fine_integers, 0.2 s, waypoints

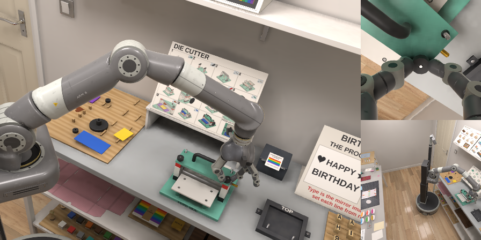R 702 -249 141, 0 0 -100, 95 -30 0, 17, tips 0 -21 175, 30 97 175, 0 19 177, -30 97 176. Camera 45 -854 1011, 45 66 -60, 88 -46 15
70170,-24883,14138,-25320,-18577,-79,1711,0,-2141,17502,3034,9676,17538,0,1900,17747,-3034,9733,17557

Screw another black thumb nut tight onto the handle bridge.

70167,-24837,14274,-26340,-17110,-76,260,0,419,16325,3034,9446,17674,0,-1991,15651,-3034,9681,17584
